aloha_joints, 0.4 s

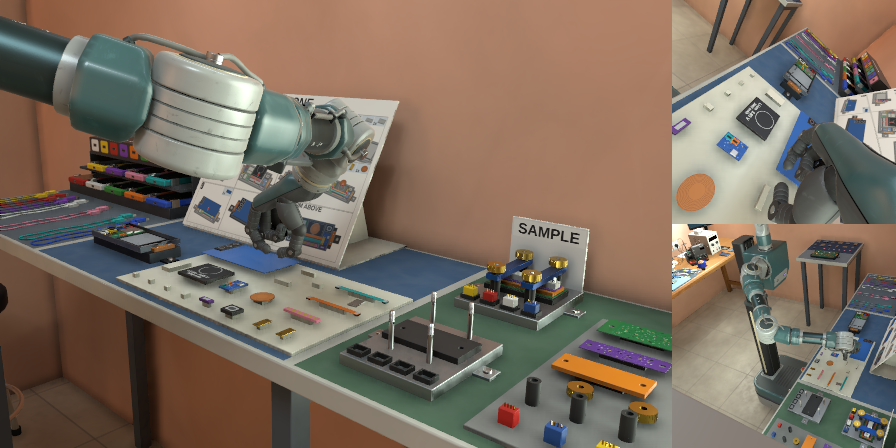R joints 65 45 -73 69 112 -73 -80, 574 -185 44, 0 3 -100, -7 100 2, 7, tips 18 31 107, 18 63 108, 6 43 74, -10 40 66, -22 39 60. Torso joints 686. Base. Camera -48 -876 332, 72 65 -25, 68 -74 1
[1.134, 0.787, -1.272, 1.204, 1.953, -1.270, -1.400, 0.07, 0.018, 0.031, 0.107, 0.018, 0.063, 0.108, 0.006, 0.043, 0.074, -0.010, 0.040, 0.066, -0.022, 0.039, 0.060, 0.686, 0.000, 0.000, 0.000]

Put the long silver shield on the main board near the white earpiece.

[1.163, 0.778, -1.264, 0.831, 2.003, -1.472, -1.758, 0.07, 0.018, 0.031, 0.107, 0.018, 0.063, 0.108, 0.006, 0.043, 0.074, -0.010, 0.040, 0.066, -0.021, 0.039, 0.060, 0.686, 0.000, 0.000, 0.000]
